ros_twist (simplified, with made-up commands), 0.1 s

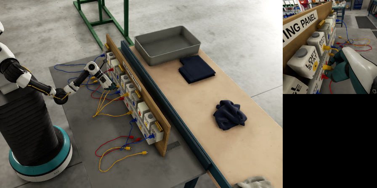R 552 -513 196, 61 -22 -76, -34 -94 0, 3, tips 16 34 124, 16 59 125, 7 45 63, -10 43 55, -22 42 51. Base. Camera -224 -1583 1506, 48 50 -72, 75 -66 4

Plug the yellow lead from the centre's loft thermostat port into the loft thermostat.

twist: {linear: {x: 0.028, y: -0.007, z: -0.002}, angular: {x: 0.02, y: 0.10, z: 0.04}}
gripper: {position: 0.000}
thumb: {thumb_x: 0.000, thumb_y: 0.000, thumb_z: 0.000}
index: {index_x: 0.000, index_y: 0.000, index_z: 0.000}
middle: {middle_x: 0.000, middle_y: 0.000, middle_z: 0.000}
ring: {ring_x: 0.000, ring_y: 0.000, ring_z: 0.000}
little: {little_x: 0.000, little_y: 0.000, little_z: 0.000}
cmd_vel: {linear: {x: 0.000, y: 0.000}, angular: {z: 0.00}}
